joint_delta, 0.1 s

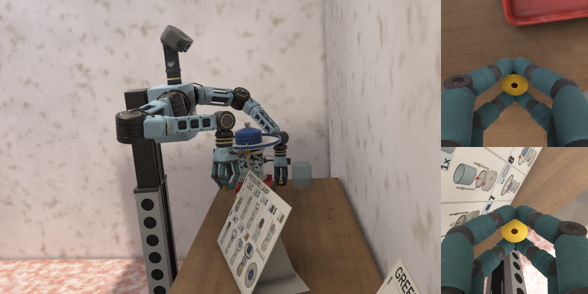R joints 99 115 -108 141 -105 91 -18, 260 -410 998, -3 -11 -99, -71 -70 10, 0, tips 19 -6 131, 19 8 131, -19 7 131, -19 -6 131. L joints 83 28 -126 75 -80 48 119, 493 173 801, -3 -8 -100, 26 96 -8, 0, tips 19 5 132, 19 -8 131, -19 -6 131, -19 8 131. Torso joints 773. Base. Camera 342 -1699 1414, -7 97 -21, 99 5 -9

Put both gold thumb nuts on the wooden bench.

R478551398488434435793501t500501500i500496498m500497499r500505498 L439466500423500468471500t500496499i500504498m500503499r500498499 T501 B500500500
